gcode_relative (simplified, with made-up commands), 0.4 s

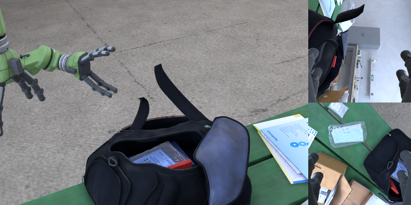R 632 -71 426, 0 0 -100, 0 100 0, 126, tips 18 -74 147, 18 74 147, -18 74 147, -18 -74 147. L 659 320 333, 100 -4 -6, 7 3 100, 126, tips 18 74 147, 18 -74 147, -18 -74 147, -18 74 147. Camera 1201 -578 850, -34 78 -53, 93 36 -6

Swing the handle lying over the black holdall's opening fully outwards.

M2
